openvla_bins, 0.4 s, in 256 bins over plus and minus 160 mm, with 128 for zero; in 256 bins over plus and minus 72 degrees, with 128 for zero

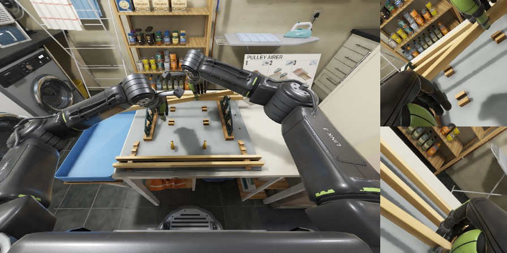R 33 -148 621, 19 66 73, -1 -74 67, 9, tips 15 36 124, 21 59 125, 4 59 125, -13 59 122, -28 57 109. L -109 -46 545, 6 66 75, 2 75 -66, 18, tips 15 -30 124, 21 -63 125, 4 -63 125, -13 -64 122, -28 -66 110. Base. Head 0 50. Camera 541, 0 -64 -77

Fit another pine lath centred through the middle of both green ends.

98 141 143 128 121 133 0 127 127 129 128 128 128 128 128 128 128 128 128 129 127 127 106 183 119 128 125 131 49 128 128 128 128 128 128 128 128 128 128 128 128 128 128 128 128 128 128 128 128
